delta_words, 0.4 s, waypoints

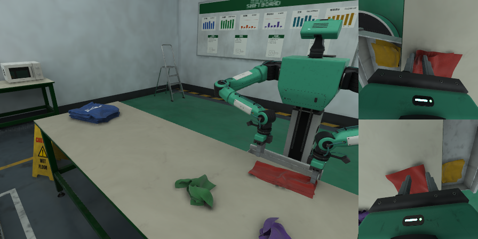R 444 582 971, 0 100 0, 70 0 72, 40. L 656 636 816, 1 100 0, -69 0 -73, 23. Base. Camera 1459, 0 37 93, 100 0 0

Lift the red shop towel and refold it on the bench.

R right 0 L right 1 up 20 away 3 tipaway 0 open 11 B500500500
